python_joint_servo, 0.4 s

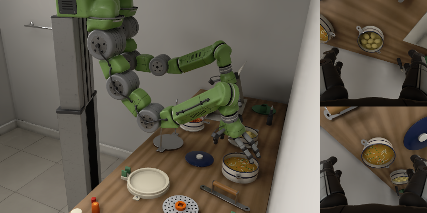R joints 20 23 13 89 138 145 -19, 589 -320 140, 29 16 -94, -61 79 -5, 126, tips 18 -89 137, 18 89 137, -18 89 137, -18 -89 137. L joints -18 10 68 38 138 118 66, 633 26 204, 34 -6 -94, 5 100 -5, 126, tips 18 86 140, 18 -86 139, -18 -86 139, -18 86 139. Torso joints 738. Base. Camera 341 -1305 724, -4 92 -39, 100 6 3
right.servo_j([0.358, 0.403, 0.219, 1.556, 2.413, 2.527, -0.326])
right.gripper.move(0.126)
right.move_thumb(0.018, -0.089, 0.137)
right.move_index(0.018, 0.089, 0.137)
right.move_middle(-0.018, 0.089, 0.137)
right.move_ring(-0.018, -0.089, 0.137)
left.servo_j([-0.320, 0.169, 1.188, 0.672, 2.400, 2.063, 1.145])
left.gripper.move(0.126)
left.move_thumb(0.018, 0.086, 0.140)
left.move_index(0.018, -0.086, 0.139)
left.move_middle(-0.018, -0.086, 0.139)
left.move_ring(-0.018, 0.086, 0.139)
torso.move(0.738)
base.move(0.000, 0.000, 0.000)

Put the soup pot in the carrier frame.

right.servo_j([0.347, 0.379, 0.193, 1.609, 2.470, 2.473, -0.124])
right.move_index(0.018, 0.090, 0.136)
right.move_middle(-0.018, 0.090, 0.136)
right.move_ring(-0.018, -0.090, 0.136)
left.servo_j([-0.353, 0.194, 1.007, 0.692, 2.509, 1.827, 1.160])
